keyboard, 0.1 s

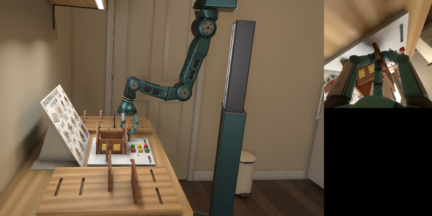R -135 451 1374, 15 85 -50, 60 -48 -64, 4, tips 0 -8 151, 14 8 153, -6 4 152. Base. Camera 513, 2 22 97, 100 -7 0

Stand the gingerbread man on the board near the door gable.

> f2 x4
